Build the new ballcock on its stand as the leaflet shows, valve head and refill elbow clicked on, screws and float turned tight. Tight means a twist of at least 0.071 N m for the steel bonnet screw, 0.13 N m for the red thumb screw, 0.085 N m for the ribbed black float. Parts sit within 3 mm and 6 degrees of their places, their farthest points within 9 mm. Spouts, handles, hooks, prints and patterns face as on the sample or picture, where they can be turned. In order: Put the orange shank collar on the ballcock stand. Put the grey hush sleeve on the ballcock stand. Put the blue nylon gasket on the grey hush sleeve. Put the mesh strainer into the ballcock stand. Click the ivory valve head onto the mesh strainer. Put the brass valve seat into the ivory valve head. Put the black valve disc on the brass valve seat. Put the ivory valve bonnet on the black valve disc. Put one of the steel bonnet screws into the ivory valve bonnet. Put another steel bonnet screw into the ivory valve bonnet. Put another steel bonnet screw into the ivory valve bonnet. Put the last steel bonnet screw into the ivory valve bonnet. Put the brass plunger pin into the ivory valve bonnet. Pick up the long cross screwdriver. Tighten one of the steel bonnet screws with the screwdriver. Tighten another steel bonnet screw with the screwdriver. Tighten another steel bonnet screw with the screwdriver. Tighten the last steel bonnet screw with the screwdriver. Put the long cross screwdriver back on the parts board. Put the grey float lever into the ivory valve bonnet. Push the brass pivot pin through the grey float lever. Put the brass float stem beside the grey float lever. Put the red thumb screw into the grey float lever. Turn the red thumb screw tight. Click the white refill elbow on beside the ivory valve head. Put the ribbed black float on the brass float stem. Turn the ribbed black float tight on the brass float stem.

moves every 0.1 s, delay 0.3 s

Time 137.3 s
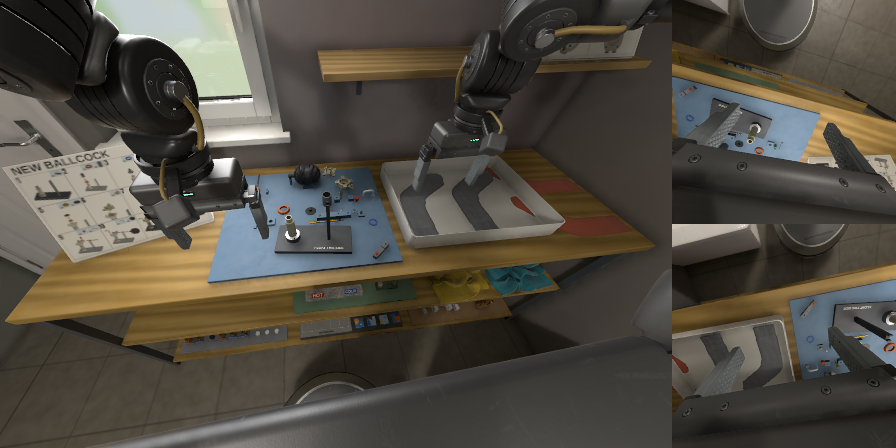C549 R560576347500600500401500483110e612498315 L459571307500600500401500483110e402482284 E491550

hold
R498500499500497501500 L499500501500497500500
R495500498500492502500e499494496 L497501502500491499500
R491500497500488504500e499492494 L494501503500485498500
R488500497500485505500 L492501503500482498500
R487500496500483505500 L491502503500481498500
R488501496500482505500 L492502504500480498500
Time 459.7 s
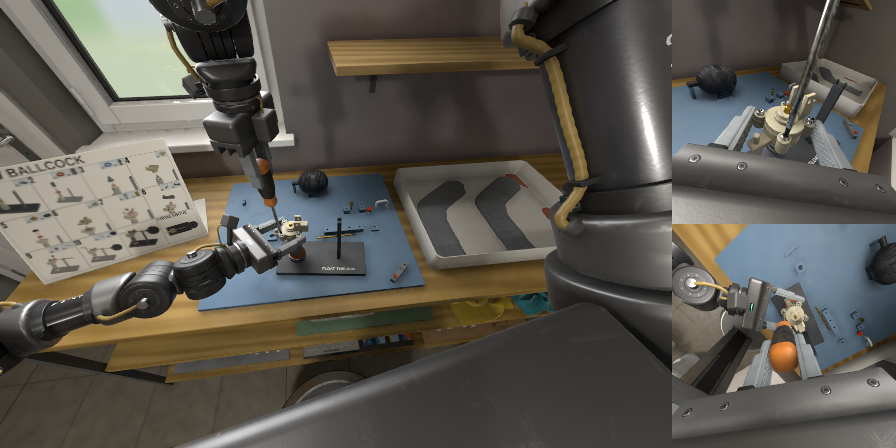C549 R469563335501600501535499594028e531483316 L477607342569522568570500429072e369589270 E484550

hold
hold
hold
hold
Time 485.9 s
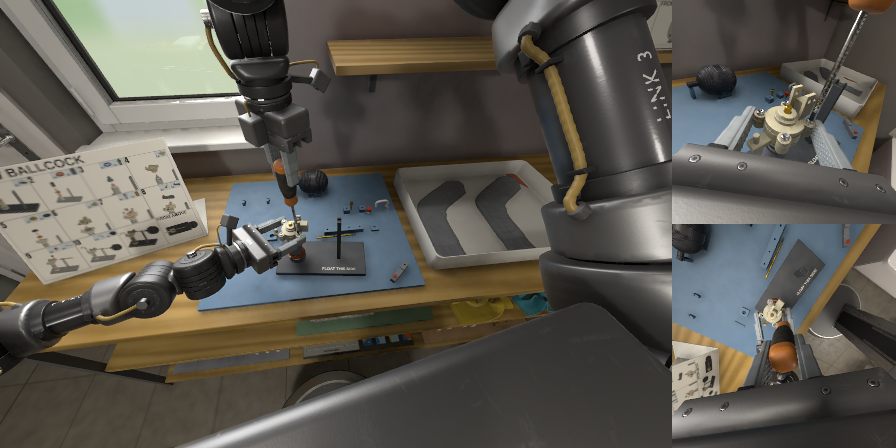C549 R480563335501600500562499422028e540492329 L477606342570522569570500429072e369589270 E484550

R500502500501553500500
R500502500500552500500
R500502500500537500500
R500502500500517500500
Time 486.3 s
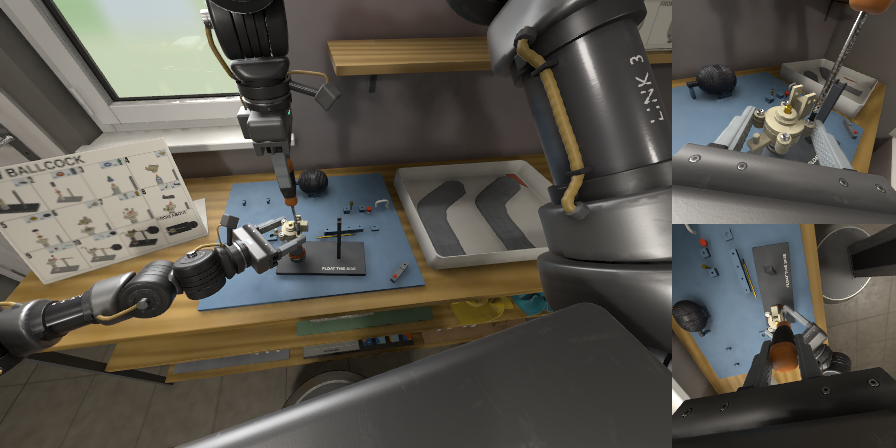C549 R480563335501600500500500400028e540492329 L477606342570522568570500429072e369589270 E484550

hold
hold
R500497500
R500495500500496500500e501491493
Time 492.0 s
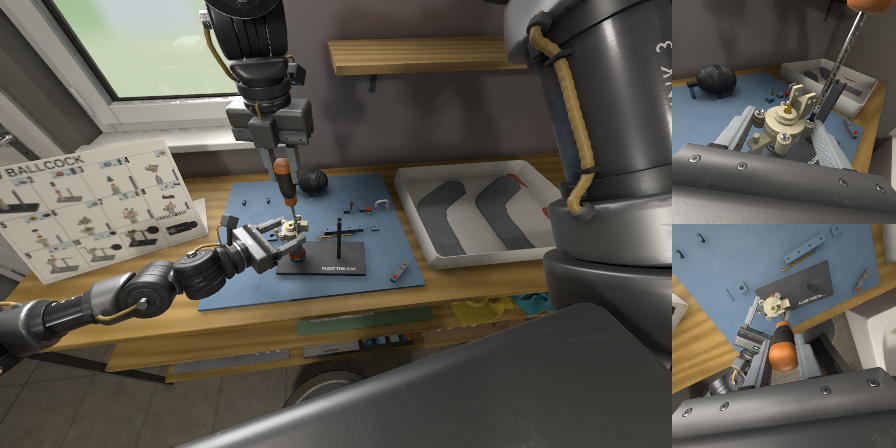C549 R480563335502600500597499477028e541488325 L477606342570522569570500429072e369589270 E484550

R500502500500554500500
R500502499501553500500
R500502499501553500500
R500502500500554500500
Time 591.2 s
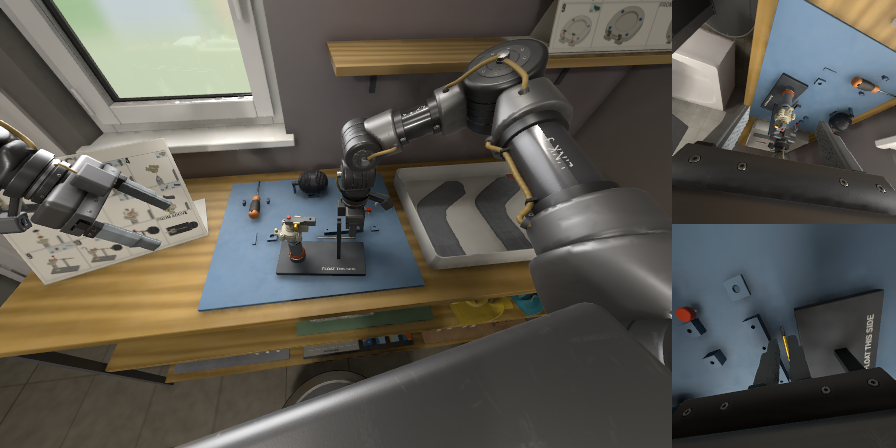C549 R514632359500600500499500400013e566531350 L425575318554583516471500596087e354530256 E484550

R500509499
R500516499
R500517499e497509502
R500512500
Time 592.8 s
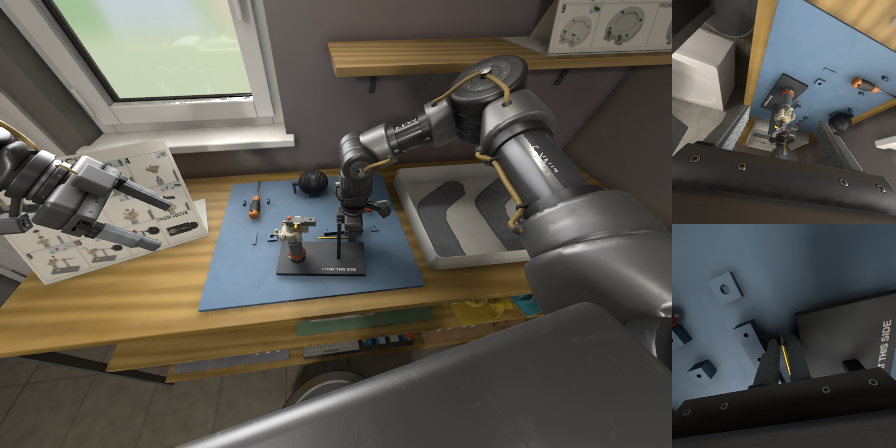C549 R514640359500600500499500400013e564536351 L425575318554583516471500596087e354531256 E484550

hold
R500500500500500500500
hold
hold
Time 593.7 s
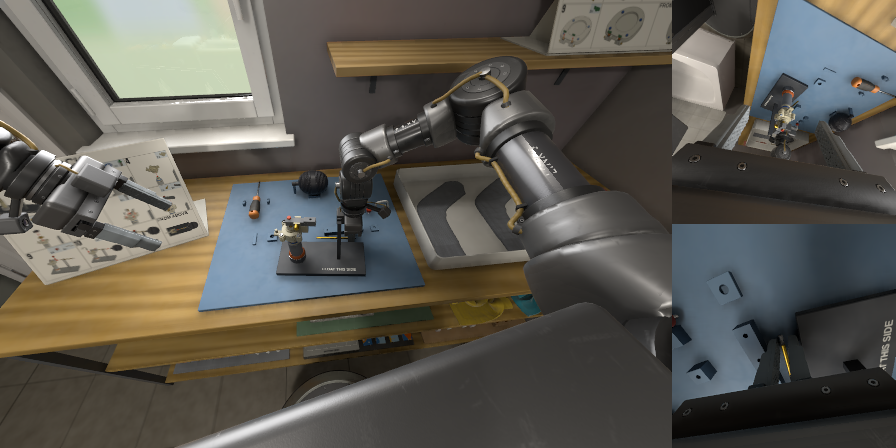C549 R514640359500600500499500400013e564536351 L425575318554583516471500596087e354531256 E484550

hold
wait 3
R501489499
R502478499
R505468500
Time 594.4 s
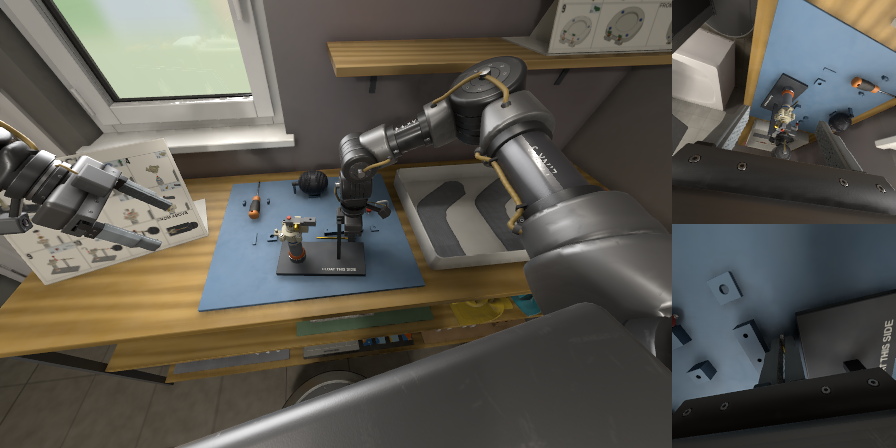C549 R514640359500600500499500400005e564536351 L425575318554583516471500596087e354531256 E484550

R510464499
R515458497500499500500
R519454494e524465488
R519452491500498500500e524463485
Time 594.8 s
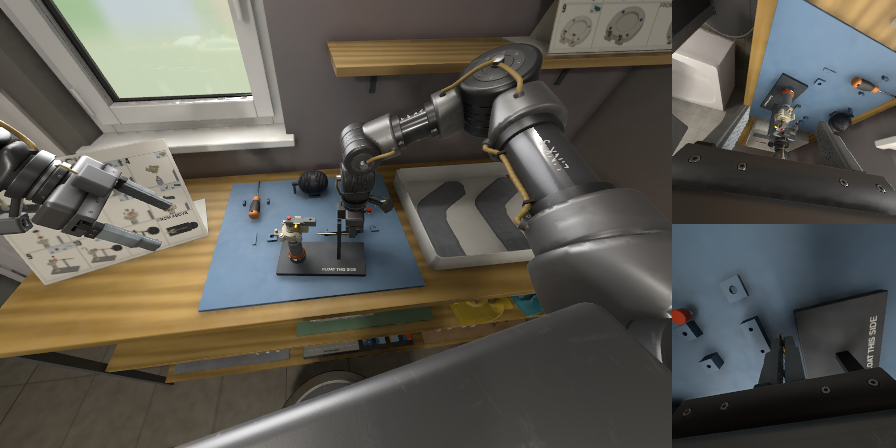C549 R515632359500600500499500400005e567531350 L425575318554583516471500596087e354531256 E484550

R517451486
R512452481
R506455476499499499500
R494464471499498499500
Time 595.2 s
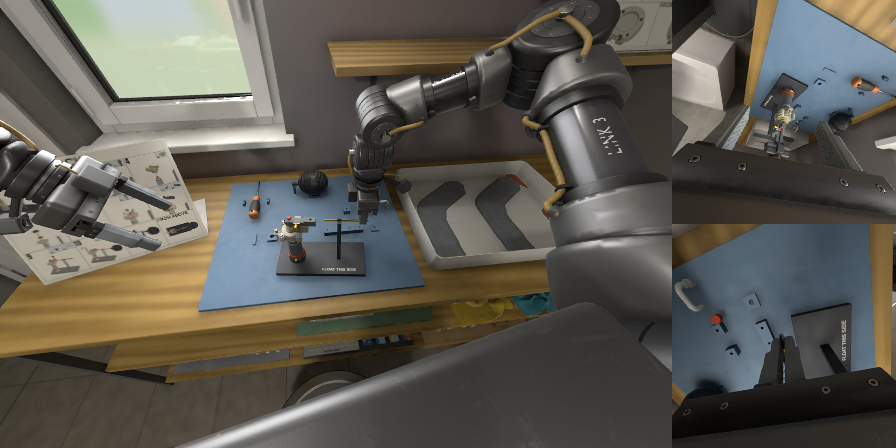C549 R523611356500600501501501400005e579514344 L425575318554583516471500596087e354531256 E484550

R484475469
R482492477
R487504488499499500500e487498502
R493508496
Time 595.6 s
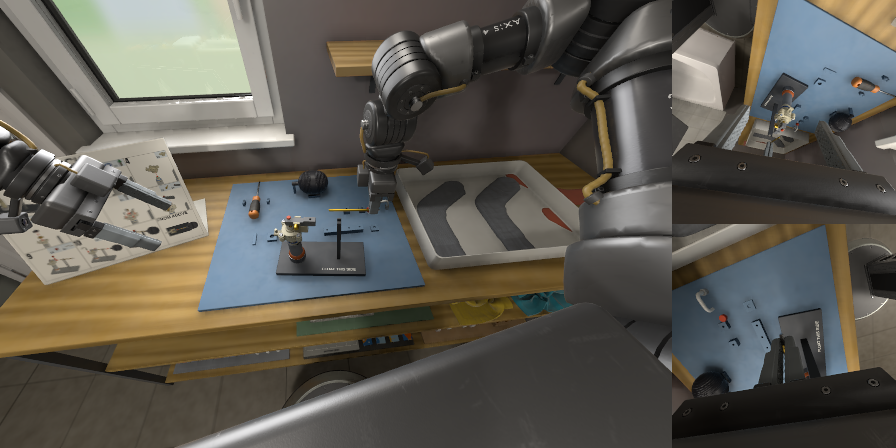C549 R524596347500600500502500400005e581506339 L425575318554583516471500596087e353530256 E484550

R498505499
hold
hold
hold
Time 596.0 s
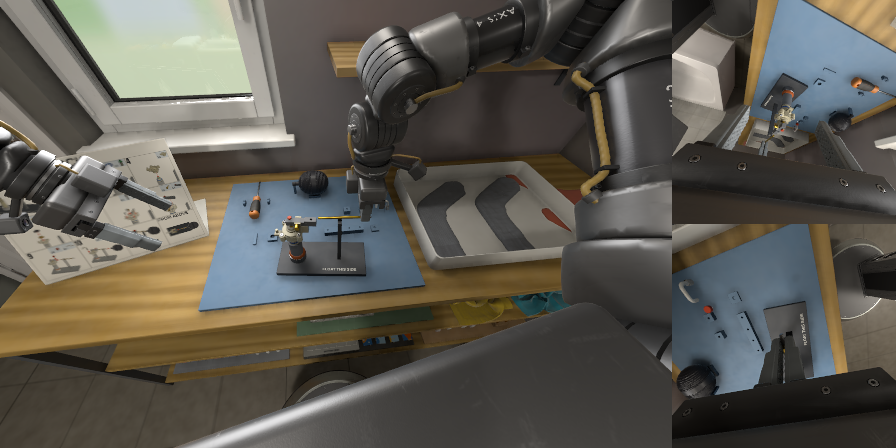C549 R519595341501600500504500400005e576504339 L425575318554583516471500596087e354531256 E484550

hold
hold
hold
hold
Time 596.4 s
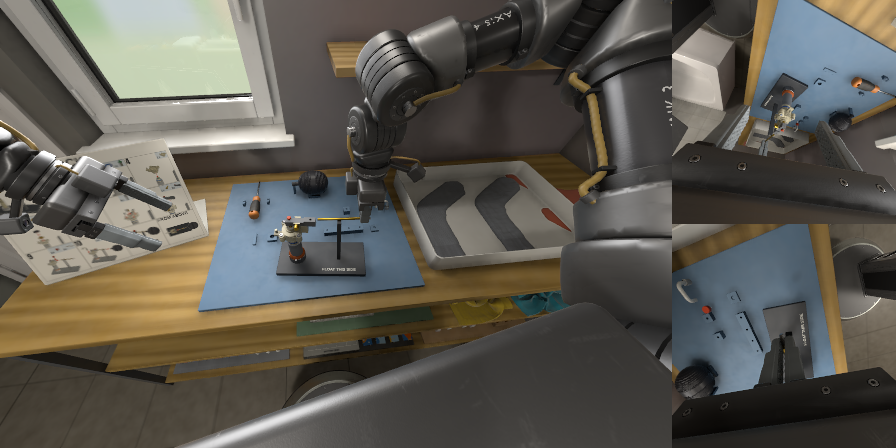C549 R519596341501600500504500400005e576504340 L425575318554583516471500596087e354531256 E484550

R499500499
R498502499500502500500
hold
R500502499
R500502499
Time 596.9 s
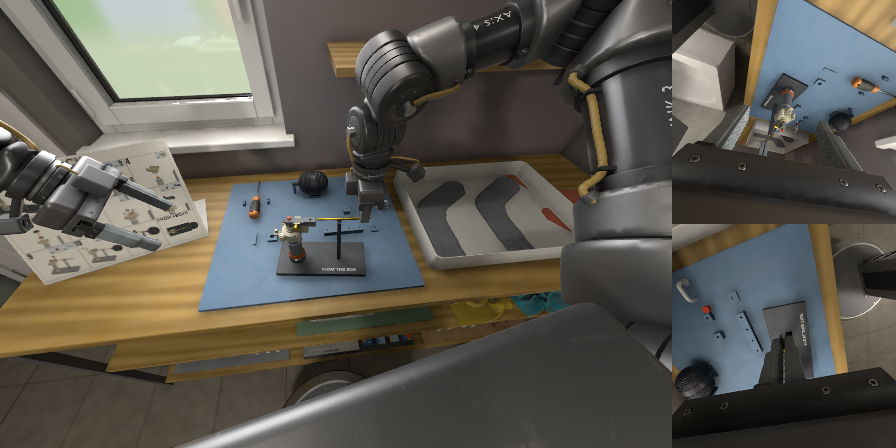C549 R519596340501600500503500400005e576504339 L425575318554583516471500596087e354531256 E484550

R500503499
R500504500
R500505500
R499504500
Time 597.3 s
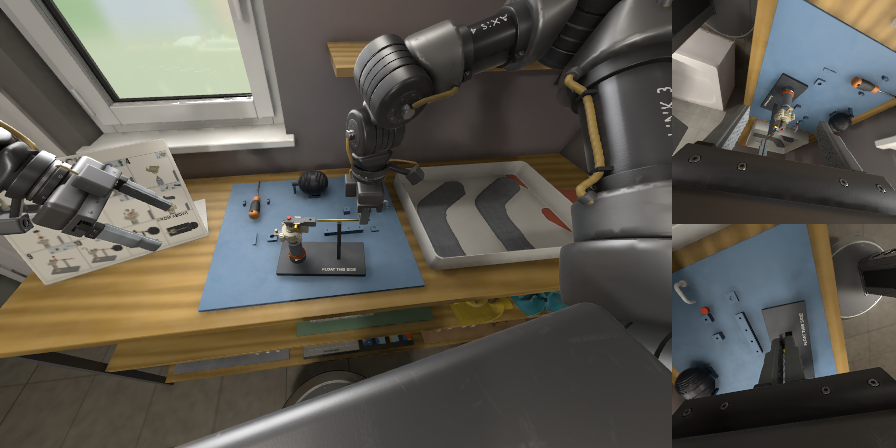C549 R518597340501600500502500400005e575505340 L425575318554583516471500596087e354531256 E484550

R497502499
R495500499
R494500500
R493500500501501501500
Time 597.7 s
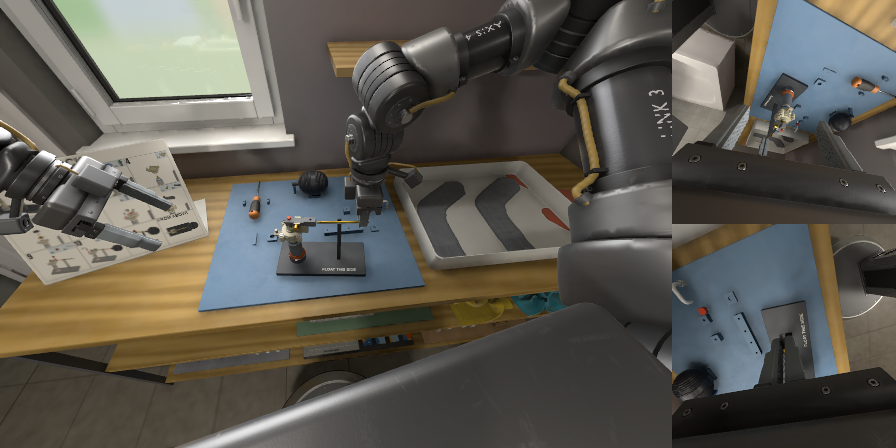C549 R518599340501600500502500400005e574506341 L425575318554583516471500596087e354531256 E484550

R494500500
R494500500500500501500
R494500500
R494500500
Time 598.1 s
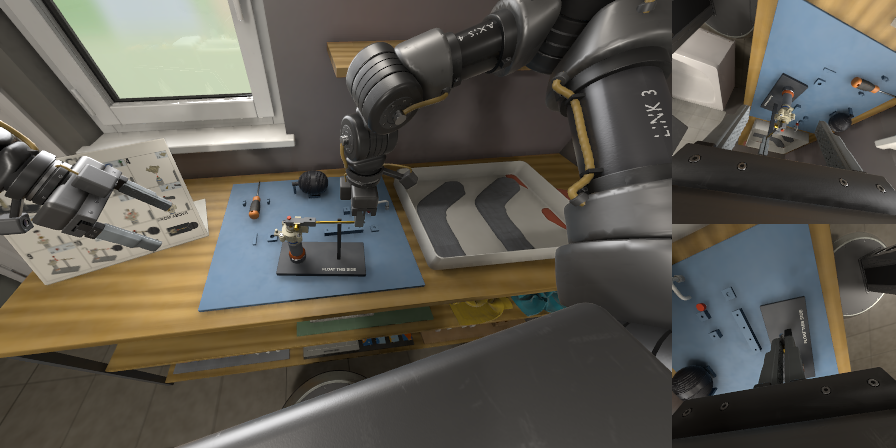C549 R516599340500600500501500400005e573506341 L425575318554583516471500596087e354531256 E484550

R494500500
R494499499
R494499499
R494500500
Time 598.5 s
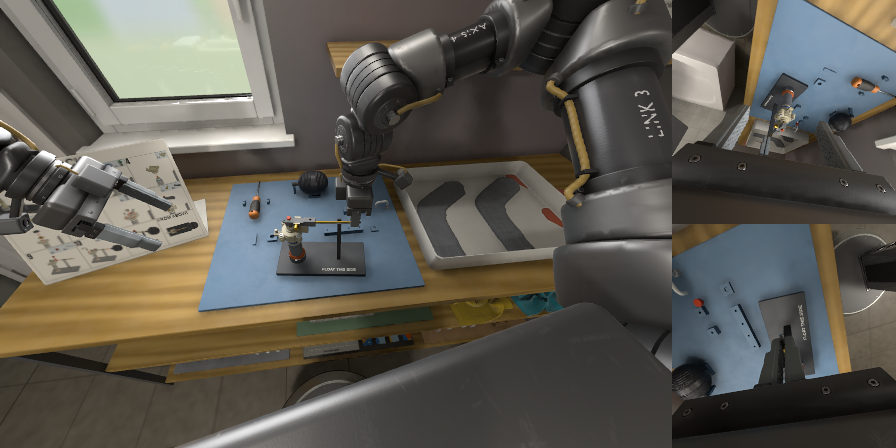C549 R513599340500600500501500400005e571506341 L425575318554583516471500596087e354531256 E484550

R495500500
R497500500
hold
hold
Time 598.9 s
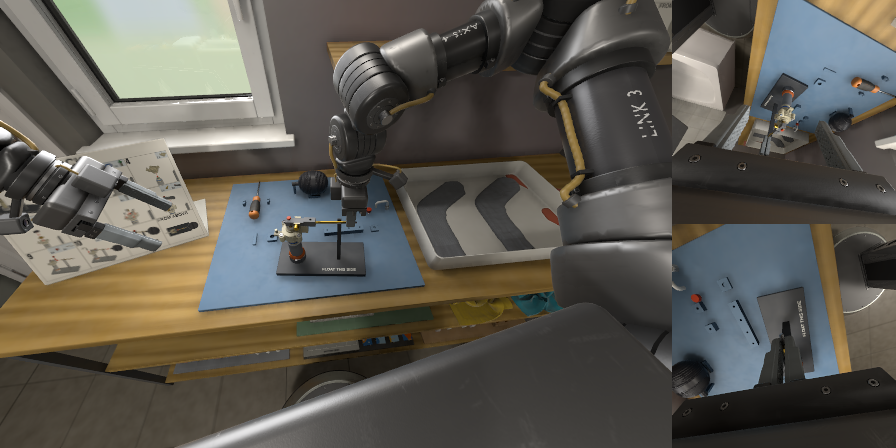C549 R511599340500600500501500400005e568506341 L425575318554583516471500596087e354531256 E484550

R499500500500500500510
R499500500500500500508
hold
hold
hold
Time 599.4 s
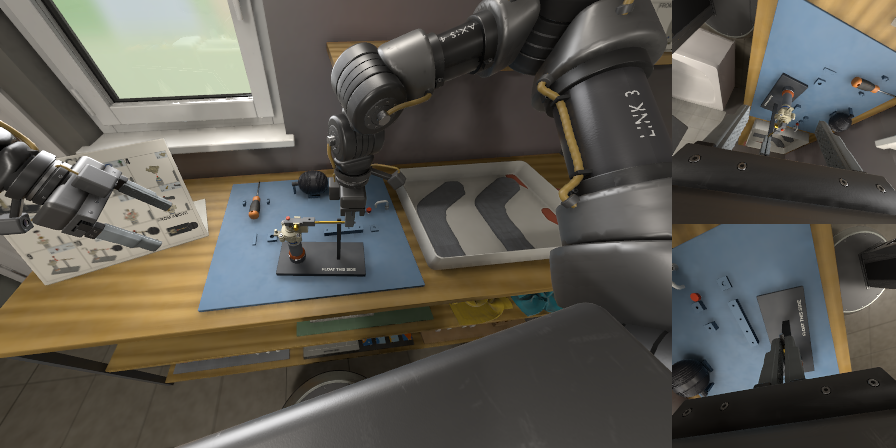C549 R510599340500600500501500400005e568506341 L425575318553583516471500596087e353531256 E484550

hold
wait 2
R500492500500500500515
R501485502
R506485513500494500500
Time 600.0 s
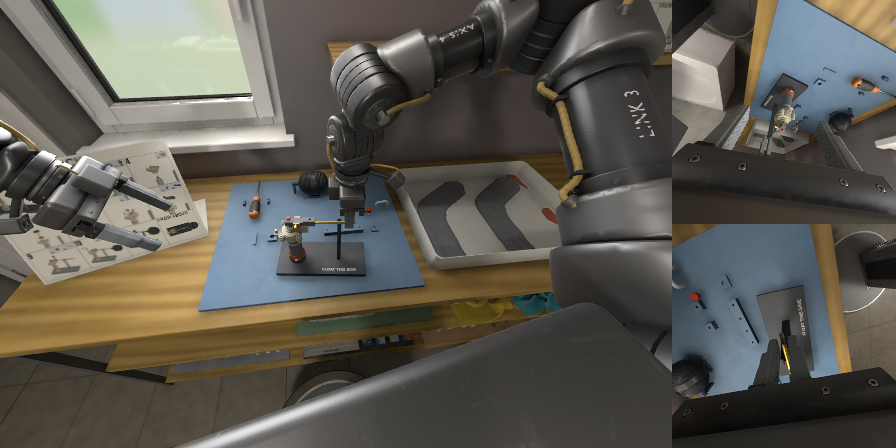C549 R510599340500600500501500400013e568507342 L425575318554583516471500596087e354531256 E484550

R512492525500488500500e512495496
R516501536500484500500e513501499
R518509541500482500500e511506502
R518516540500481500500
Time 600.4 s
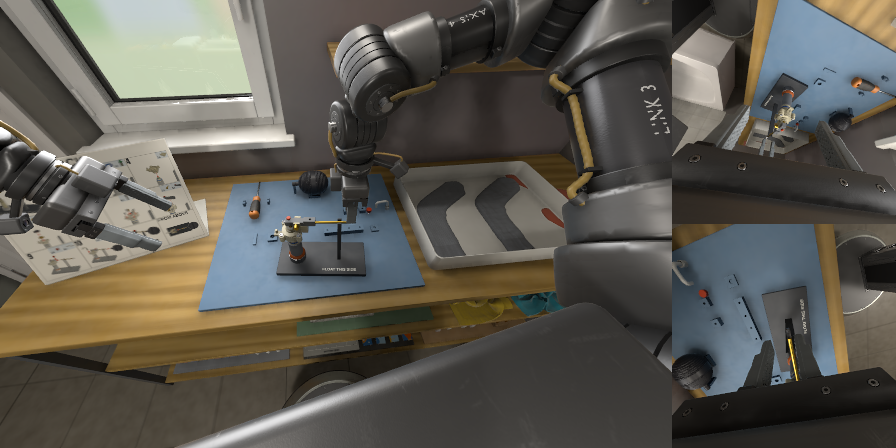C549 R512594344500600500507500400028e570504340 L425575318554583516471500596087e354531256 E484550

R517520538501480500500
R515525535501480500500
R515529534501481500500
R513532532501481500500
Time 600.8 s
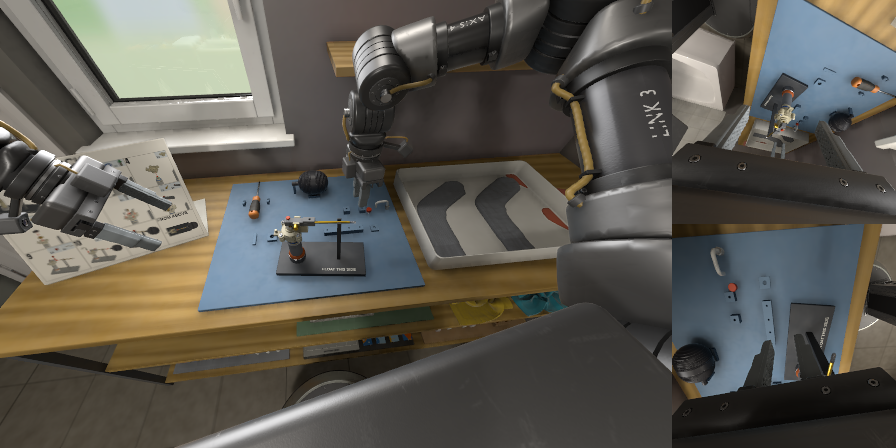C549 R519599361499600500535500406028e574508341 L425575318554583516471500596087e354530256 E484550

R513534529500481500500e499528511
R512536527500480500500e499533512
R511537525501481500500e499534511
R509533522501483500500e497527508
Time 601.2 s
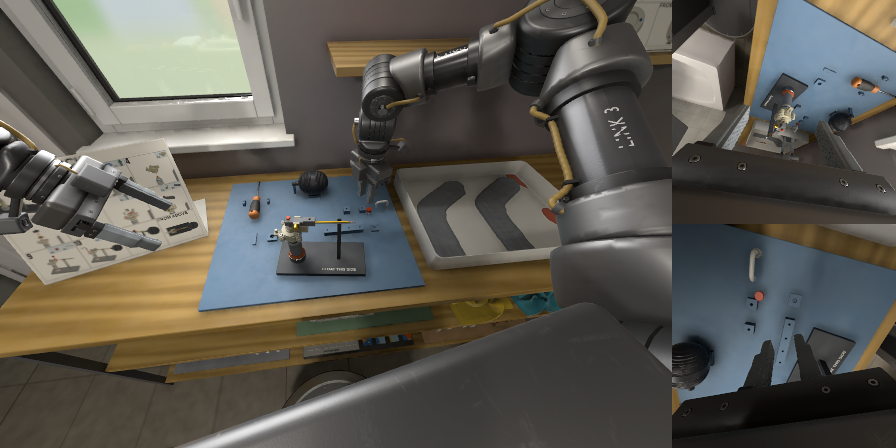C549 R524610373499600500557500418028e574514344 L425575318553583516471500596087e354530256 E484550

R507527517501486500500e497523506
R504515510501492500500e497515504
hold
hold
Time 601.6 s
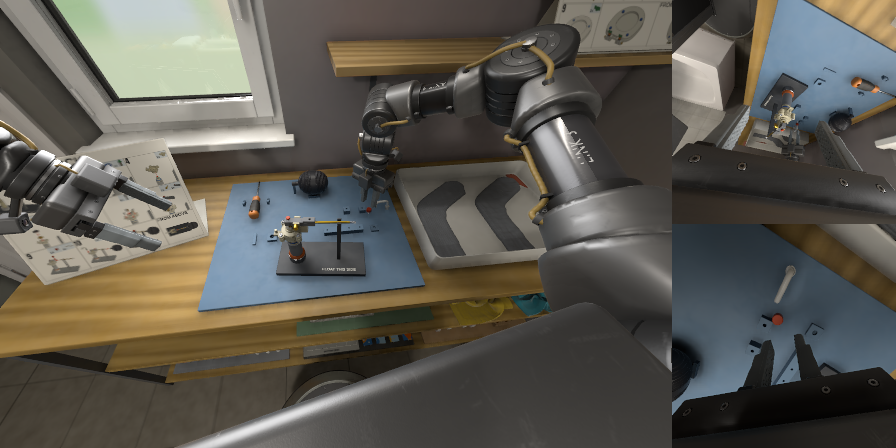C549 R528624383500600499576500435028e573527349 L425575318553583516471500596087e354531256 E484550

hold
R500499500500500500500
hold
hold
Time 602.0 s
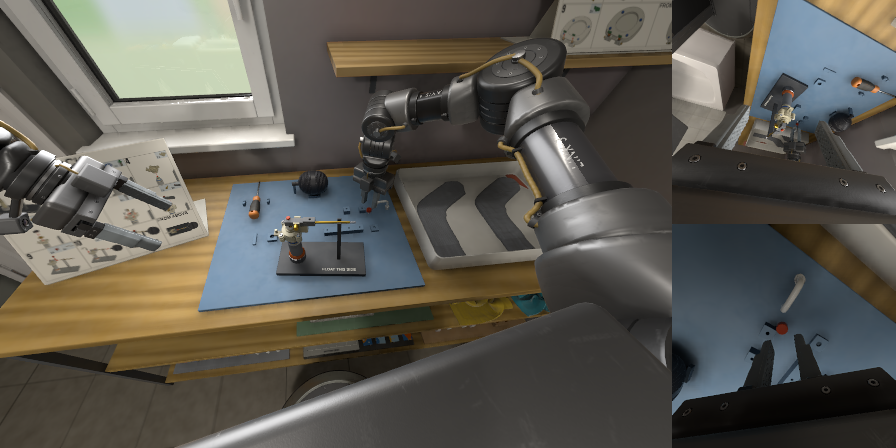C549 R529627385500600500579500438028e573531350 L425575318554583516471500596087e354531256 E484550

hold
R502507503
R504515505
R505519505
R503517503
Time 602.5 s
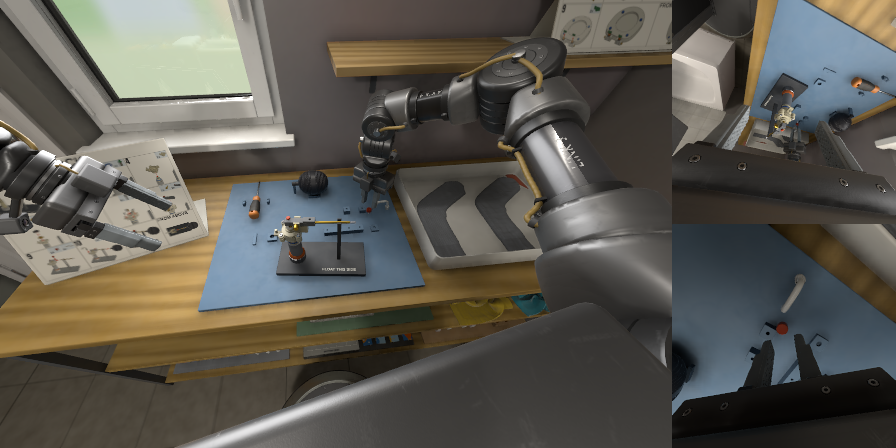C549 R529627385500600500579500438028e572531350 L425575318554583516471500596087e354531256 E484550

R501512501e502514502
R500509499e502514502
hold
R500502500
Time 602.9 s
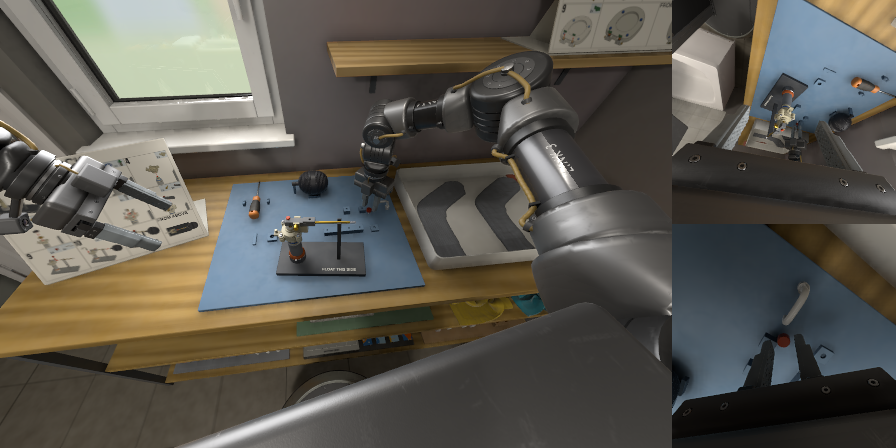C549 R531634387500600500579500438028e572537351 L425575318554583516471500596087e354531256 E484550

hold
hold
hold
R500499500500499500496
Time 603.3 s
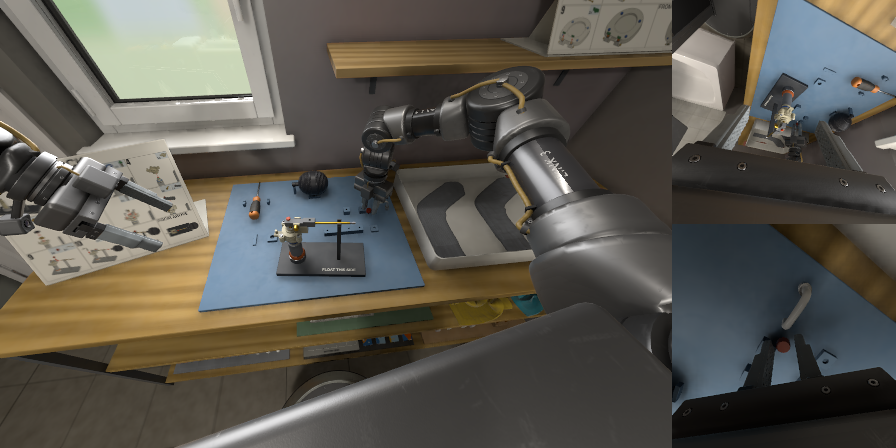C549 R531636387500600500579500438028e573539351 L425576318554583516471500596087e354531256 E484550

hold
R500500500500500500500
R500500500500501500496
hold
R500500500500500500496
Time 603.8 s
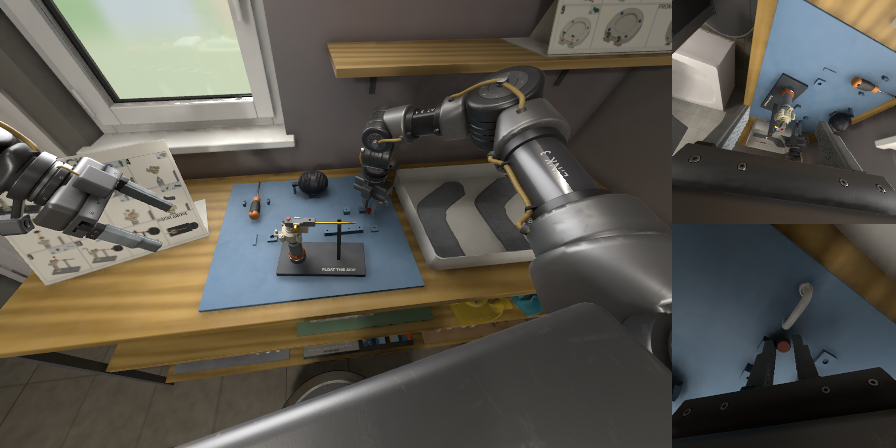C549 R531636387500600500579500439024e573539351 L425576318554583516471500596087e354531256 E484550

hold
R500500499500500500496
hold
R500500500500500500496
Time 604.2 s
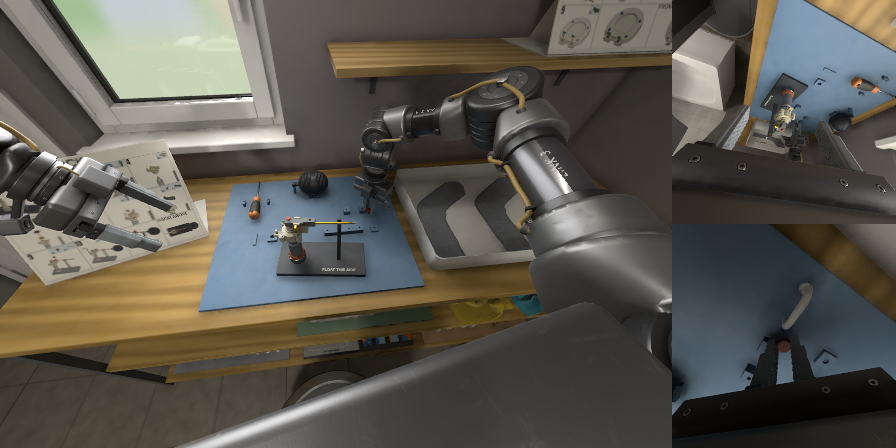C549 R531636387500600500579500438017e572539351 L425576318554583516471500596087e354531256 E484550

R500500500
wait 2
R500489500
R499478499
R495469494500499500500
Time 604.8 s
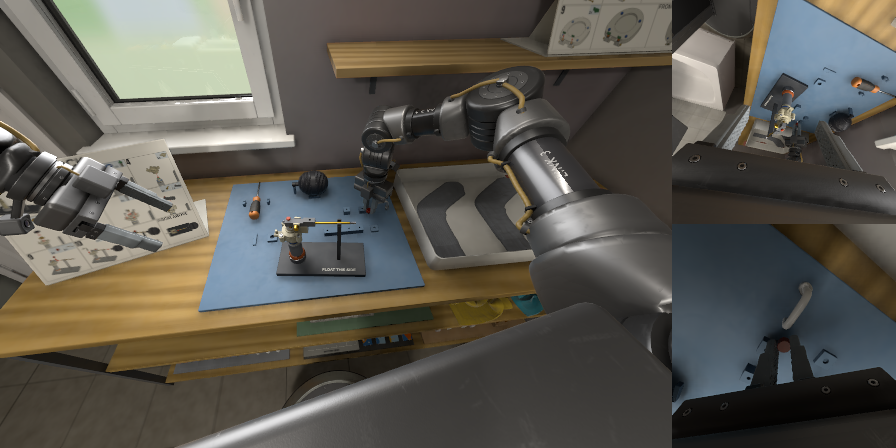C549 R531636387500600500579500438016e573539351 L425576318554583516471500596087e354531256 E484550

R490465488
R483462481501498500500
R476461475501498500500
R473462470500497500500
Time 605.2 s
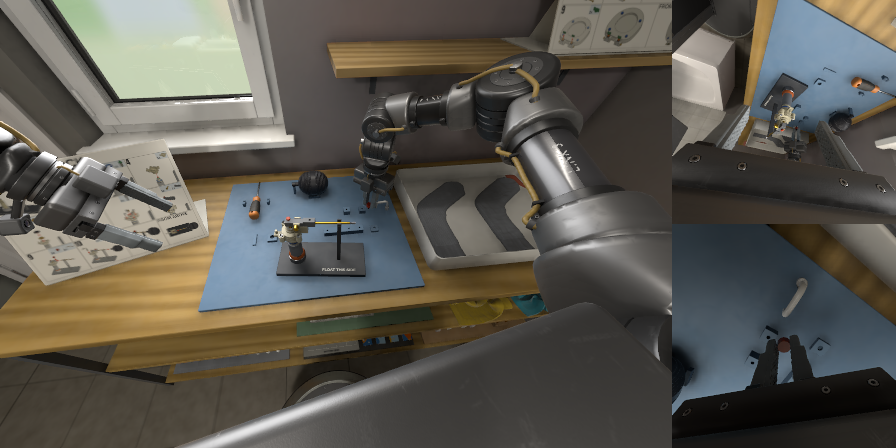C549 R528625384500600500579500439016e574532350 L425576318554583516471500596087e353531256 E484550

R472464468500497500500
R471467468500497500500e485471491
R470468467500497500500e480466488
R469469466500498500500e479469488
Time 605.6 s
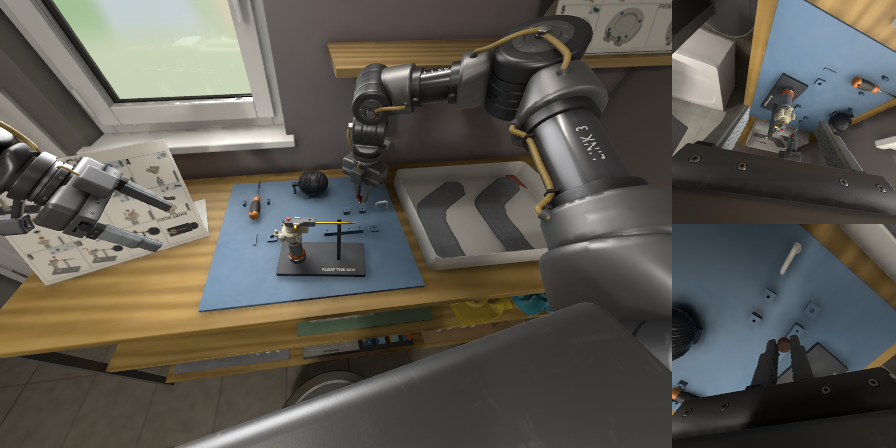C549 R518610373500600502581501442016e572522348 L425576318554583516471500596087e354531256 E484550

R468471465500498501500e479476490
R468474465500497501500e478482491
R467476464500497500500e476488493
R467481464500497500500e473491493
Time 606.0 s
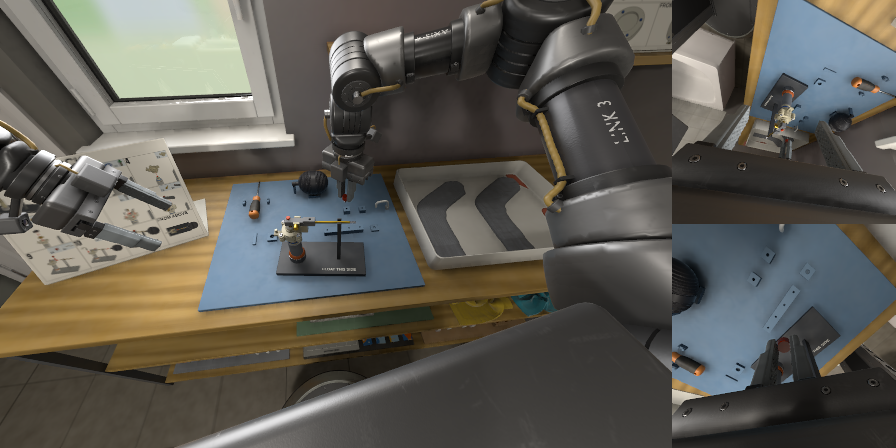C549 R507598361500600503583502444016e565511344 L425575318554583516471500596087e354531256 E484550

R467486465e472491492
R475497473500498500500
R485506484
R494509494
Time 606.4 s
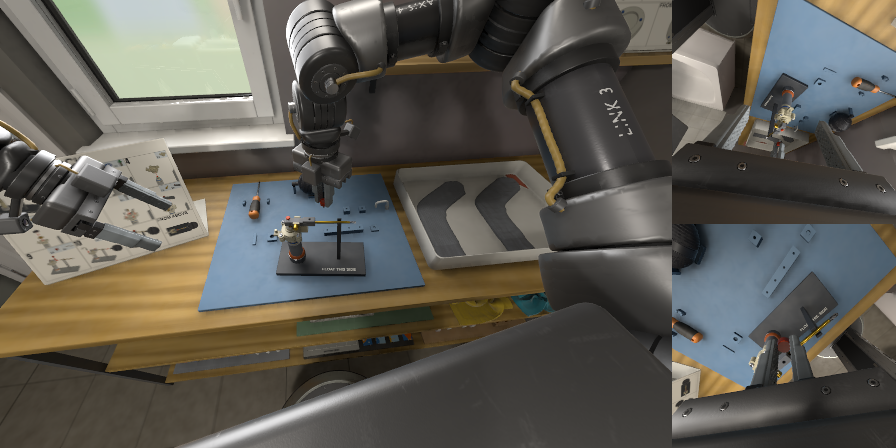C549 R494589346499600503585502448016e555505340 L425575318554583516471500596087e354530256 E484550

R499505499500496501500
R501502500500478500500
R501500499500458499500
R500499499501447498500
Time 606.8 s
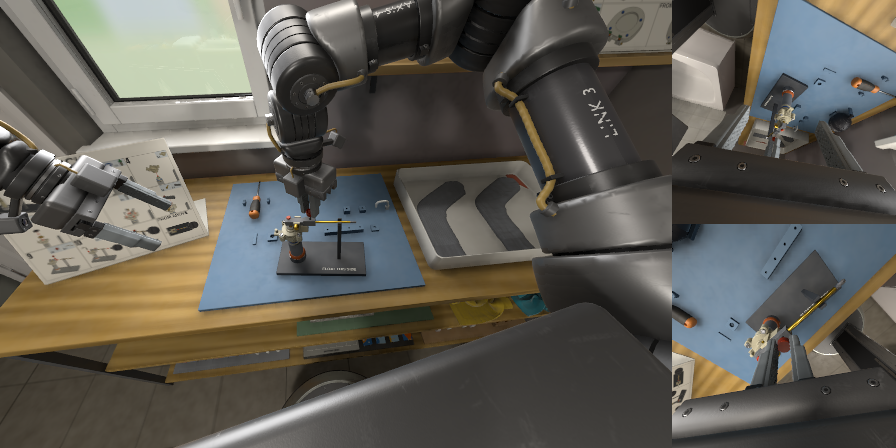C549 R488590340499600503586502449016e548505339 L425575318554583516471500596087e354530256 E484550

R499499500501445498500e498490494
R500500500501445499500
R500500500501445499500
R501500500501445499500e499491494
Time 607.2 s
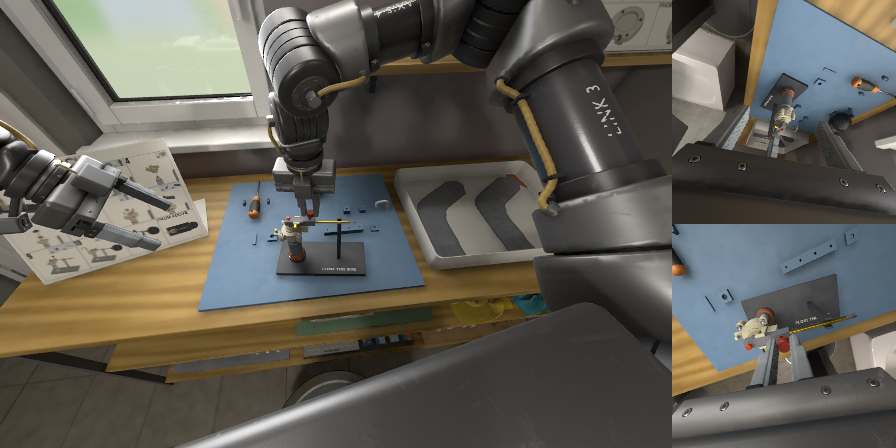C549 R488590340499600503600501506016e548504339 L425575318554583516471500596087e354530256 E484550

R500500500501445498500
R500500500500445498500
R500499500500444498500
R500499500501444498500
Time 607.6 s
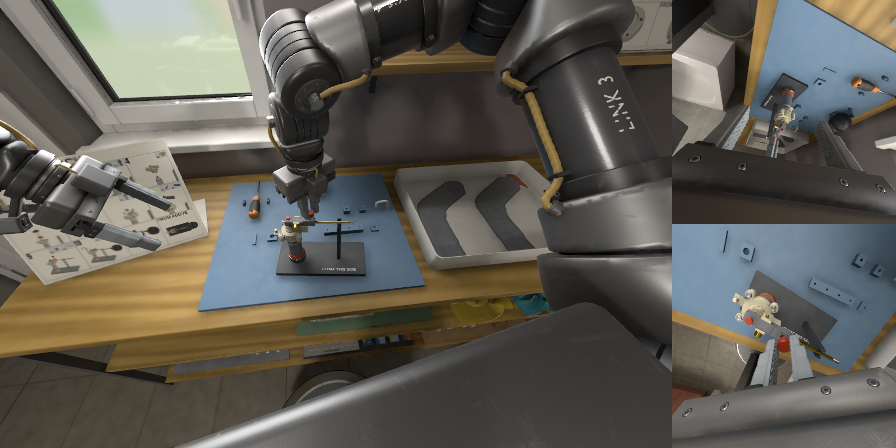C549 R488590340499600503566498575016e548500336 L425575318554583516471500596087e354530256 E484550

R501500500501445499500e497490493
R500500500500445499500
R500500500500444498500
R500500500501444498500
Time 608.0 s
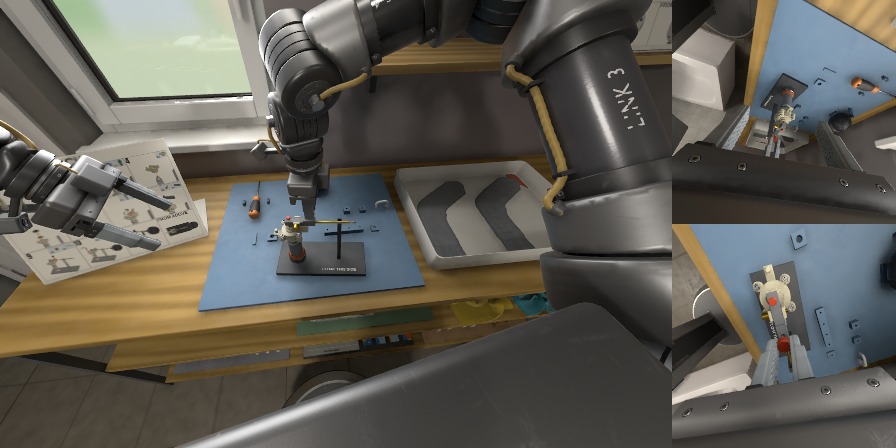C549 R488590340499600503484497599016e547496333 L425575318554583516471500596087e354530256 E484550

R500500500501444498500
R500500500501444499500e497490491
R501499500501448499500
R501499499500467499500
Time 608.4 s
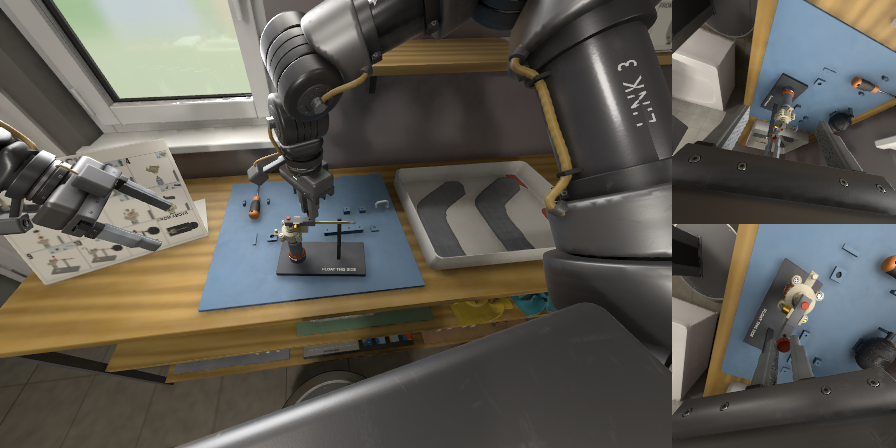C549 R488591340499600503424497565016e546494331 L425575318554583516471500596087e354531256 E484550

R500500499500487499500
hold
R500500501500500500500
hold
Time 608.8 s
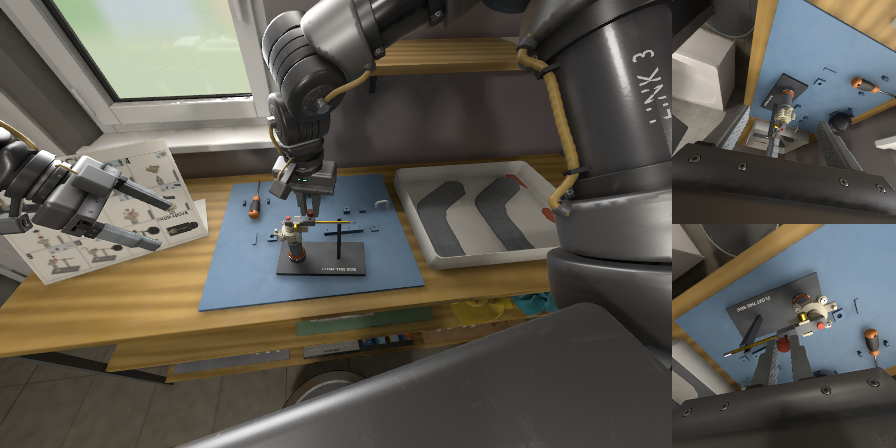C549 R488590340498600503401498512016e545490329 L425575318554583516471500596087e354531256 E484550

hold
hold
R500500499
R499501498500500499500
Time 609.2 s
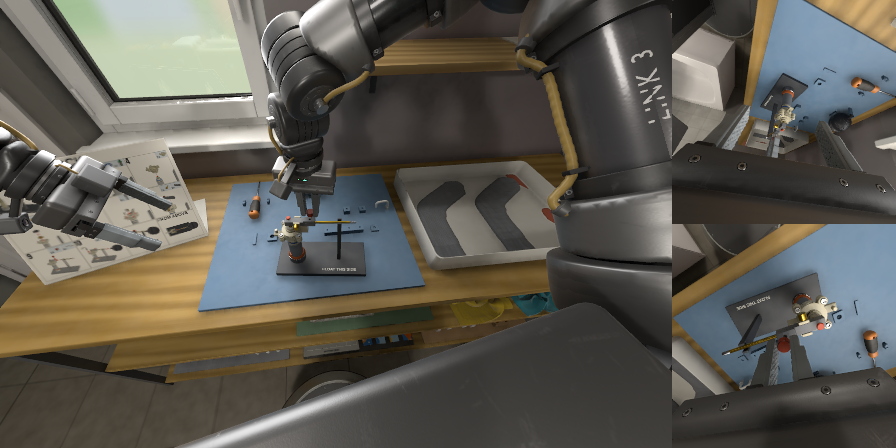C549 R488590340499600503401498511016e544490328 L425575318554583516471500596087e354531256 E484550

R498502498
hold
R499502500
R500503500
R501504500
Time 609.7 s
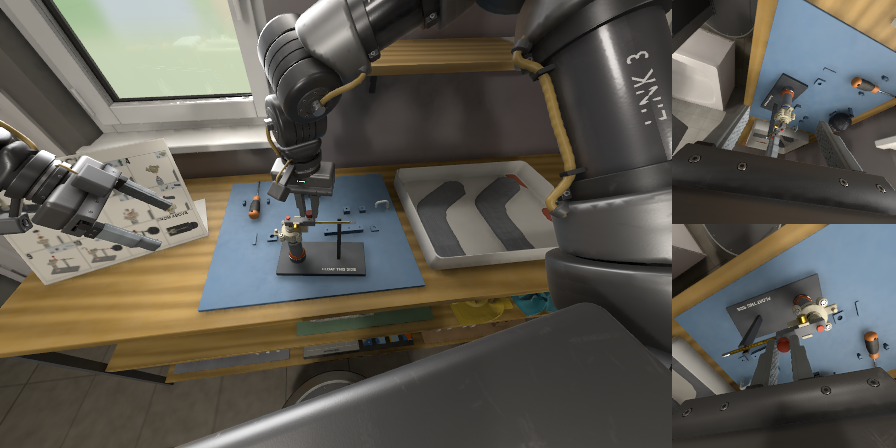C549 R487591339500600503401499511016e543490328 L425575318554583516471500596087e354531256 E484550

R501505500
R500504500
R500500500
hold
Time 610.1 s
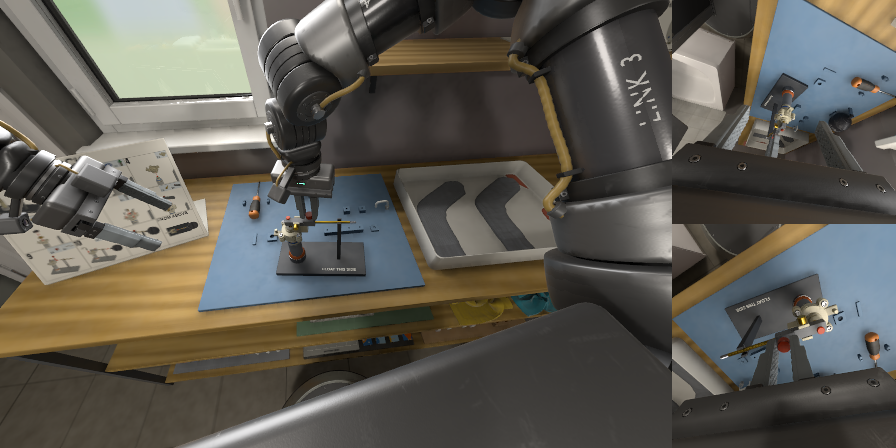C549 R487592339499600503401499511017e543491329 L425575318554583516471500596087e354531256 E484550

hold
hold
hold
hold
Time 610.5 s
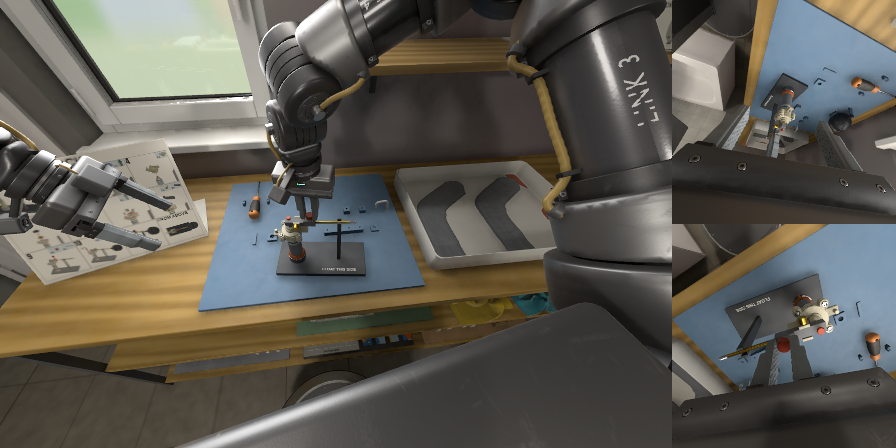C549 R487592339499600503401499511016e543491329 L425575318554583516471500596087e354531256 E484550

R500500500500522500490
R500500500500544501500
R500500500500555502500
R500500500500555502500
R501500500500556502500e503507506
R501500500500555502500
